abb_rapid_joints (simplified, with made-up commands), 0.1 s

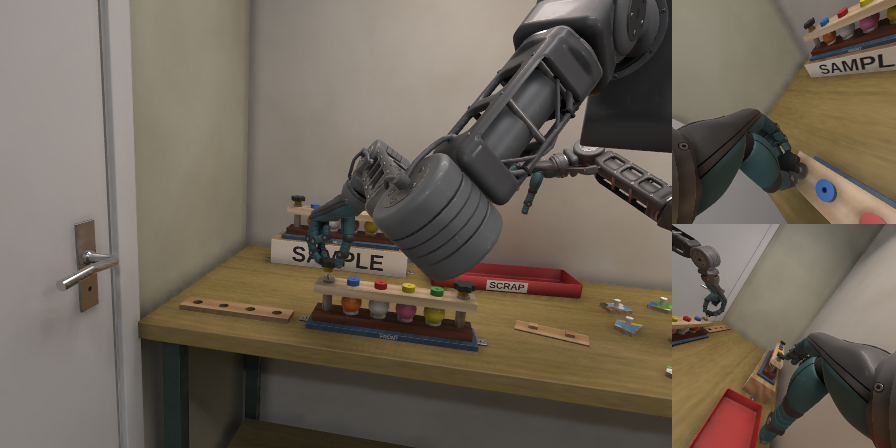R joints -29 2 30 139 72 -74 -54, 355 -261 1097, 38 32 -87, 67 55 50, 96, tips 15 -12 123, 21 106 124, 4 106 125, -13 107 122. L joints 0 48 -27 126 10 -75 51, 445 269 997, 1 8 -100, -99 -12 -2, 30, tips 15 -23 124, 24 -68 125, 6 -67 125, -10 -43 56. Torso joints 527. Base. Camera -194 872 1263, 70 -68 -22, -68 -73 6
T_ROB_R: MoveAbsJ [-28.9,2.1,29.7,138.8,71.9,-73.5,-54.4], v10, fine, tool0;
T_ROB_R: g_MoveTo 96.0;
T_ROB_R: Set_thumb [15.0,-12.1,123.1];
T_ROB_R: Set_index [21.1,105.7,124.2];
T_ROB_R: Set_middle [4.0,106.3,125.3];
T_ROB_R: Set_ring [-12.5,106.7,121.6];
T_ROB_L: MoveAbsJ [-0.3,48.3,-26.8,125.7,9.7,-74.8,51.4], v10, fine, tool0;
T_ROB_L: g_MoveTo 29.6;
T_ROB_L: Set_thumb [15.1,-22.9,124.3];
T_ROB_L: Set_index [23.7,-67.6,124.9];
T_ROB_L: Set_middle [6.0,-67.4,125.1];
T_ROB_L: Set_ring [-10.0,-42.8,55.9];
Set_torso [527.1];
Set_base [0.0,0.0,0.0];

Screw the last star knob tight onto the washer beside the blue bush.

T_ROB_R: Set_thumb [14.9,-12.0,123.1];
T_ROB_L: MoveAbsJ [-1.1,48.1,-27.0,125.3,8.4,-73.3,52.0], v40, fine, tool0;
T_ROB_L: g_MoveTo 14.6;
T_ROB_L: Set_thumb [17.6,-49.6,116.3];
T_ROB_L: Set_index [21.7,-54.3,121.3];
T_ROB_L: Set_middle [5.5,-55.0,120.6];
T_ROB_L: Set_ring [-10.0,-41.9,56.4];
